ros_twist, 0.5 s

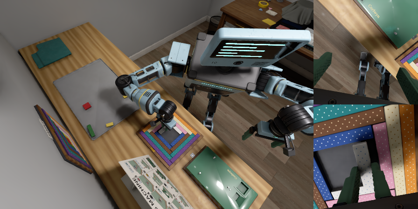R 415 -226 51, 0 1 -100, -53 -85 -1, 21. L 478 182 295, 0 0 -100, 0 -100 0, 110. Base. Camera 825 -191 948, -52 -12 -85, -26 96 3

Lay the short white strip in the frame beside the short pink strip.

right_twist: {linear: {x: -0.002, y: 0.002, z: -0.024}, angular: {x: 0.00, y: 0.00, z: 0.02}}
right_gripper: {position: 0.012}
left_twist: {linear: {x: 0.000, y: 0.000, z: 0.000}, angular: {x: 0.00, y: 0.00, z: 0.00}}
left_gripper: {position: 0.110}
cmd_vel: {linear: {x: 0.000, y: 0.000}, angular: {z: 0.000}}
